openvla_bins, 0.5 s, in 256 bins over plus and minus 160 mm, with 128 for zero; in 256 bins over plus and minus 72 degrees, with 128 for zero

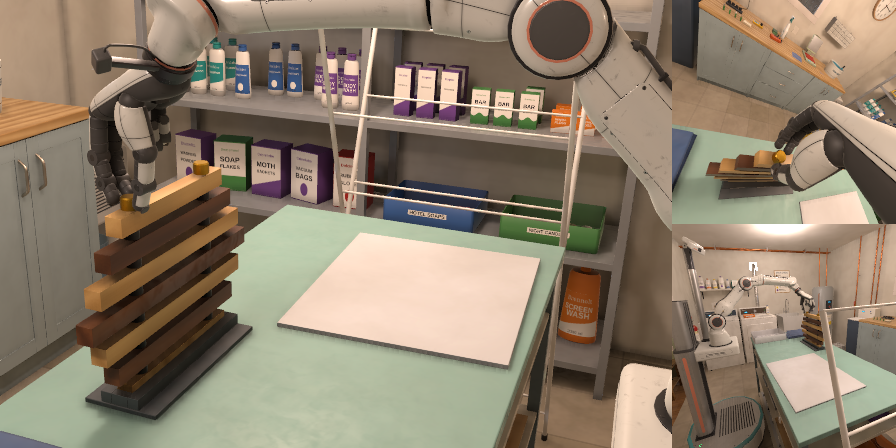R -279 -42 1115, -2 94 35, -70 -26 67, 27, tips 21 42 177, 34 90 178, 9 91 179, -14 60 82, -31 58 75. Base. Camera 664, 2 -94 -34

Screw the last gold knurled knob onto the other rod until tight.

128 128 129 129 72 108 49 128 128 128 128 128 128 128 128 127 128 126 134 128 127 132 128 128 128
